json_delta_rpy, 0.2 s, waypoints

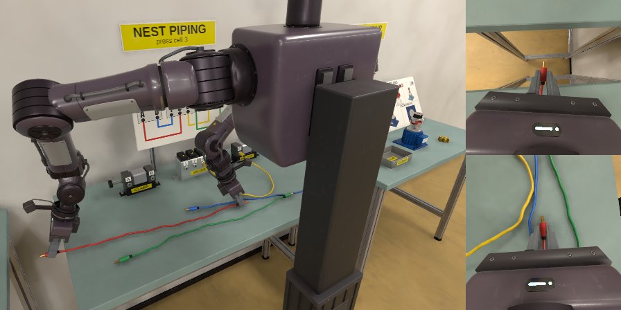R 318 -28 16, -7 -40 -91, -99 16 0, 12. L 382 580 35, 6 42 -90, 99 -14 0, 12. Base. Camera -472 514 702, 75 -48 -46, -54 -84 1

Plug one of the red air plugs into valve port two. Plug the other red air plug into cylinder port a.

{"right": {"position": {"x": 2.7, "y": 0.5, "z": 3.2}, "rotation": {"roll": 0.1, "pitch": -0.2, "yaw": 1.0}, "grip": 0.00}, "left": {"position": {"x": 1.4, "y": -2.4, "z": 2.3}, "rotation": {"roll": 0.0, "pitch": 0.0, "yaw": -0.7}, "grip": 0.00}, "base": {"forward": 0.1, "left": 0.0, "turn_left": 0.0}}
